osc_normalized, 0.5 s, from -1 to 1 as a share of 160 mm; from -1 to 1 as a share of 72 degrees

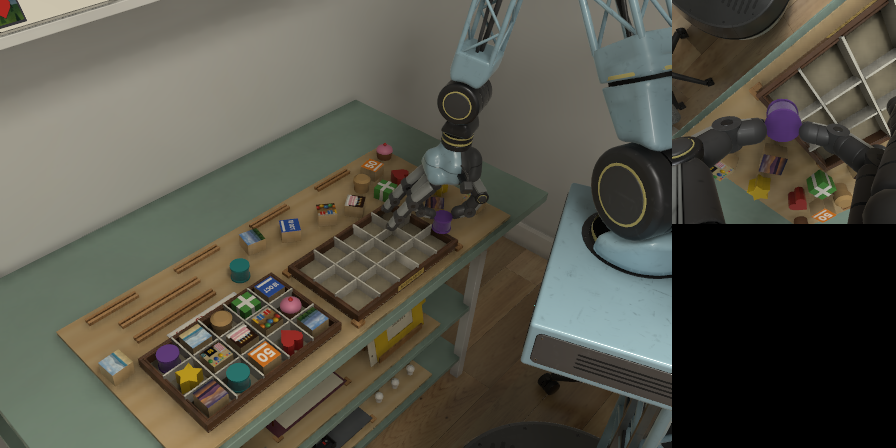R 403 -224 88, 3 2 -100, 87 49 3, 32, tips 0 -29 158, 30 112 167, 0 25 160, -30 112 167. Base. Camera 170 917 987, 30 -72 -63, -92 -40 2

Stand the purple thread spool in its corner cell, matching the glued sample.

[0.042, 0.067, -0.041, 0.001, -0.005, -0.048, 0.63, 0.000, -0.007, 0.005, 0.000, 0.008, -0.004, 0.000, 0.000, 0.000, 0.000, 0.009, -0.005, 0.000, 0.000, 0.000]
